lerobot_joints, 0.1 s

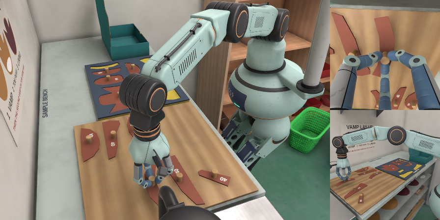R joints -36 63 37 -2 75 61, 546 418 78, -3 3 -100, 91 -42 -4, 12, tips 0 -14 146, 12 7 146, -12 7 146. Torso joints 288. Base. Camera 640 862 621, -23 -78 -59, -96 28 -1
{"j1.pos": -35.9, "j2.pos": 62.8, "j3.pos": 37.0, "j4.pos": -1.9, "j5.pos": 74.8, "j6.pos": 61.0, "grip.pos": 9, "thumb_x.pos": 0.0, "thumb_y.pos": -13.7, "thumb_z.pos": 145.8, "index_x.pos": 12.4, "index_y.pos": 6.9, "index_z.pos": 145.6, "middle_x.pos": -12.5, "middle_y.pos": 7.0, "middle_z.pos": 145.7, "t1.pos": 287.7, "forward.pos": 0.0, "left.pos": 0.0, "turn_left.pos": 0.0}

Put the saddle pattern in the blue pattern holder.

{"j1.pos": -35.8, "j2.pos": 62.6, "j3.pos": 37.3, "j4.pos": -1.8, "j5.pos": 74.7, "j6.pos": 60.8, "grip.pos": 0, "thumb_x.pos": 0.0, "thumb_y.pos": -2.1, "thumb_z.pos": 140.0, "index_x.pos": -1.8, "index_y.pos": -1.3, "index_z.pos": 137.3, "middle_x.pos": 2.0, "middle_y.pos": -1.1, "middle_z.pos": 137.3, "t1.pos": 287.7, "forward.pos": 0.6, "left.pos": -17.3, "turn_left.pos": 0.0}
